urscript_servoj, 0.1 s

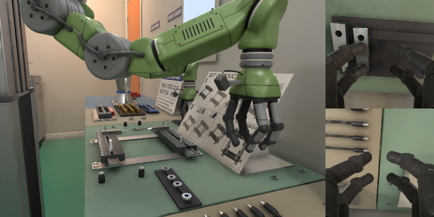R joints 32 -11 54 69 59 -147 -68, 427 -414 128, 0 0 -100, -9 100 0, 20, tips 18 -18 146, 18 18 146, -18 18 147, -18 -18 147. L joints 0 24 13 58 141 117 54, 589 192 38, 0 -1 -100, -4 100 -1, 35, tips 18 24 147, 18 -27 147, -18 -26 147, -18 25 146. Torso joints 775. Base. Camera 114 -759 273, 33 93 -18, 94 -33 1
servoj([0.5582, -0.1848, 0.9416, 1.2016, 1.0312, -2.5593, -1.1841]) # right
rq_move(215) # right
set_thumb([0.018, -0.018, 0.146]) # right
set_index([0.018, 0.018, 0.146]) # right
set_middle([-0.018, 0.018, 0.147]) # right
set_ring([-0.018, -0.018, 0.147]) # right
servoj([-0.0027, 0.4271, 0.2211, 1.0188, 2.4681, 2.0418, 0.9348]) # left
rq_move(185) # left
set_thumb([0.018, 0.024, 0.147]) # left
set_index([0.018, -0.027, 0.147]) # left
set_middle([-0.018, -0.026, 0.147]) # left
set_ring([-0.018, 0.025, 0.146]) # left
set_torso([0.775])
set_base([0.000, 0.000, 0.0000])

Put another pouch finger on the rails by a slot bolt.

servoj([0.5584, -0.1856, 0.9435, 1.2013, 1.0325, -2.5610, -1.1829]) # right
set_middle([-0.018, 0.017, 0.146]) # right
servoj([-0.0134, 0.4152, 0.2364, 1.0320, 2.4411, 2.0716, 0.9290]) # left
rq_move(189) # left
set_thumb([0.018, 0.025, 0.146]) # left
set_index([0.018, -0.024, 0.147]) # left
set_middle([-0.018, -0.025, 0.147]) # left
set_base([0.000, 0.000, 0.0004])
